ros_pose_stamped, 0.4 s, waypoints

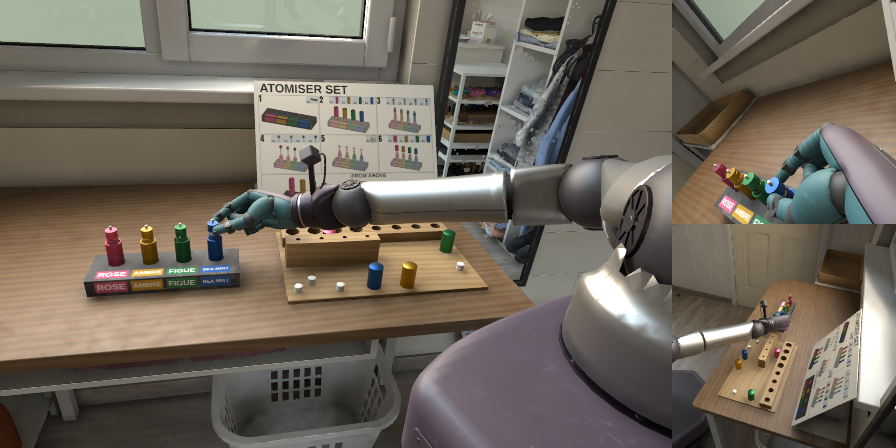R 658 158 92, 3 94 -34, 100 -4 -3, 5, tips 15 32 124, 16 60 125, 6 45 63, -10 42 57, -21 41 52. Camera -31 339 479, 76 -45 -47, -48 -87 7
pose: {position: {x: 0.6585, y: 0.1584, z: 0.0923}, orientation: {x: -0.597, y: -0.561, z: -0.405, w: 0.407}}
gripper: {position: 0.0049}
thumb: {thumb_x: 0.0149, thumb_y: 0.0323, thumb_z: 0.1243}
index: {index_x: 0.0159, index_y: 0.0598, index_z: 0.1254}
middle: {middle_x: 0.0061, middle_y: 0.0446, middle_z: 0.0634}
ring: {ring_x: -0.0100, ring_y: 0.0420, ring_z: 0.0569}
little: {little_x: -0.0215, little_y: 0.0409, little_z: 0.0517}

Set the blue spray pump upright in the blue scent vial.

pose: {position: {x: 0.6584, y: 0.1581, z: 0.0875}, orientation: {x: -0.597, y: -0.561, z: -0.404, w: 0.407}}
gripper: {position: 0.0000}
thumb: {thumb_x: 0.0158, thumb_y: 0.0401, thumb_z: 0.1223}
index: {index_x: 0.0168, index_y: 0.0526, index_z: 0.1234}
middle: {middle_x: 0.0060, middle_y: 0.0440, middle_z: 0.0640}
ring: {ring_x: -0.0105, ring_y: 0.0415, ring_z: 0.0574}
little: {little_x: -0.0209, little_y: 0.0405, little_z: 0.0519}
